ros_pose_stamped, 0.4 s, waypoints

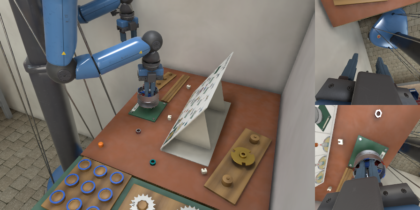R 296 -161 107, -6 0 -100, -100 1 6, 12. L 251 180 175, 1 0 -100, -86 -50 -1, 49. Base. Camera 170 -992 704, 15 77 -62, 98 -18 1
right_pose: {position: {x: 0.2964, y: -0.1609, z: 0.1066}, orientation: {x: 0.702, y: -0.711, z: -0.021, w: 0.019}}
right_gripper: {position: 0.0121}
left_pose: {position: {x: 0.2508, y: 0.1799, z: 0.1751}, orientation: {x: -0.867, y: 0.499, z: -0.007, w: 0.003}}
left_gripper: {position: 0.0487}
base: {forward: 0.0000, left: 0.0000, turn_left: 0.000}

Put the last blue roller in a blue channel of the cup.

right_pose: {position: {x: 0.2964, y: -0.1607, z: 0.1017}, orientation: {x: 0.699, y: -0.715, z: -0.021, w: 0.019}}
right_gripper: {position: 0.0096}
left_pose: {position: {x: 0.2508, y: 0.1797, z: 0.1751}, orientation: {x: -0.867, y: 0.499, z: -0.007, w: 0.003}}
base: {forward: 0.0002, left: 0.0000, turn_left: 0.000}
